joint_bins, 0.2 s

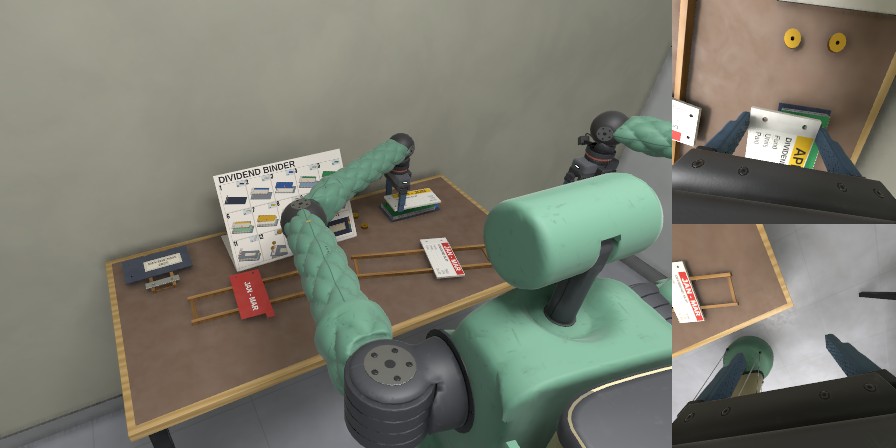R joints 3 109 2 123 108 -83 32, 550 -527 288, 0 0 -100, 0 -100 0, 110. L joints 83 5 -84 61 81 -91 148, 929 -142 87, -1 0 -100, 100 5 -1, 90. Torso joints 579. Base. Camera -267 434 996, 75 -23 -61, -28 -96 2

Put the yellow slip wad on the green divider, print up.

128 128 128 128 128 128 128 255 128 106 130 88 126 131 123 194 128 128 128 128
